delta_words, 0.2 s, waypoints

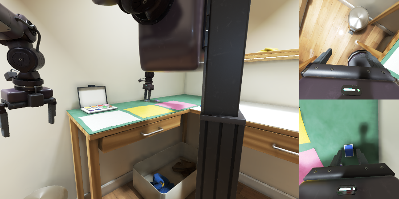R -22 195 1206, -10 99 -6, -56 0 83, 46. L -381 159 421, -16 98 8, 44 0 90, 110. Base. Camera 1031, 0 17 99, 100 0 0

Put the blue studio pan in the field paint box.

R down 12 tipaway 0 L right 0 B500500500
